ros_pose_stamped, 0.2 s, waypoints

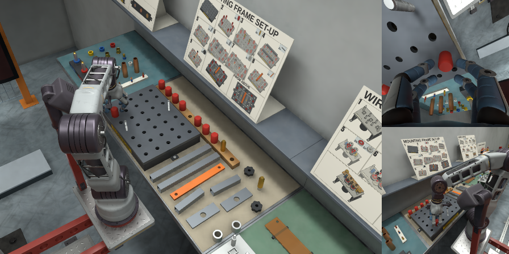R 487 259 92, 11 22 -97, -87 50 1, 41, tips 19 -28 147, 18 29 147, -18 26 146, -18 -26 146. Base. Camera 86 -825 1161, 40 55 -73, 81 -59 0
pose: {position: {x: 0.4872, y: 0.2591, z: 0.0922}, orientation: {x: -0.496, y: 0.860, z: 0.066, w: 0.103}}
gripper: {position: 0.0408}
thumb: {thumb_x: 0.0186, thumb_y: -0.0282, thumb_z: 0.1467}
index: {index_x: 0.0184, index_y: 0.0285, index_z: 0.1469}
middle: {middle_x: -0.0184, middle_y: 0.0259, middle_z: 0.1460}
ring: {ring_x: -0.0184, ring_y: -0.0259, ring_z: 0.1462}
base: {forward: 0.0000, left: 0.0000, turn_left: 0.000}

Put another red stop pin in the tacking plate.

pose: {position: {x: 0.4896, y: 0.2598, z: 0.1069}, orientation: {x: -0.496, y: 0.860, z: 0.066, w: 0.103}}
gripper: {position: 0.0389}
thumb: {thumb_x: 0.0186, thumb_y: -0.0280, thumb_z: 0.1467}
index: {index_x: 0.0184, index_y: 0.0276, index_z: 0.1468}
middle: {middle_x: -0.0184, middle_y: 0.0262, middle_z: 0.1460}
ring: {ring_x: -0.0184, ring_y: -0.0262, ring_z: 0.1462}
base: {forward: 0.0000, left: -0.0001, turn_left: 0.000}
